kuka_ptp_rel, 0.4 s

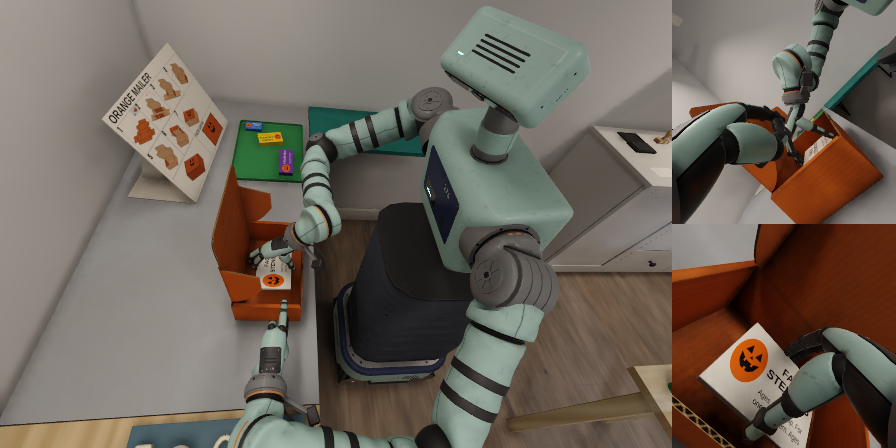R joints 73 18 -65 102 66 -122 127, 487 60 811, 3 -1 -100, 100 0 3, 81, tips 13 -11 103, 18 82 105, 3 83 105. L joints 29 51 -3 91 157 -99 -44, 467 238 881, 0 -65 -76, 0 76 -65, 0, tips 27 -66 79, 24 -92 102, 5 -33 53. Torso joints 175. Base. Camera 454 449 1486, -16 -61 -78, -99 7 14

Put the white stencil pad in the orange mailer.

R: PTP_REL {A1 -2.44, A2 -0.70, A3 -2.65, A4 -3.06, A5 -6.13, A6 5.88, A7 -2.43}
R: GRIP(67.2)
R: SET_thumb({thumb_x 0.2, thumb_y -15.9, thumb_z -3.5})
R: SET_index({index_x 0.3, index_y 12.5, index_z -1.6})
R: SET_middle({middle_x -0.1, middle_y 5.2, middle_z -0.5})
L: PTP_REL {A1 0.00, A2 0.00, A3 0.00, A4 -0.06, A5 0.04, A6 -0.05, A7 -0.02}
